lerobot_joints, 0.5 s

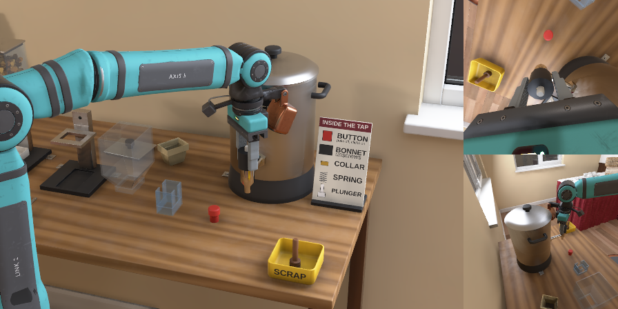R joints 48 -3 103 0 80 12, 435 -416 963, -1 0 -100, 87 50 -1, 45. Base. Camera -1035 -530 1731, 89 9 -46, 9 -100 -2
{"j1.pos": 48.0, "j2.pos": -3.5, "j3.pos": 103.2, "j4.pos": -0.2, "j5.pos": 80.3, "j6.pos": 12.4, "grip.pos": 41, "forward.pos": 0.0, "left.pos": 0.0, "turn_left.pos": 0.0}

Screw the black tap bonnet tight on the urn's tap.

{"j1.pos": 48.0, "j2.pos": -3.5, "j3.pos": 103.1, "j4.pos": 0.0, "j5.pos": 80.4, "j6.pos": 70.6, "grip.pos": 29, "forward.pos": 0.0, "left.pos": 0.1, "turn_left.pos": 0.0}
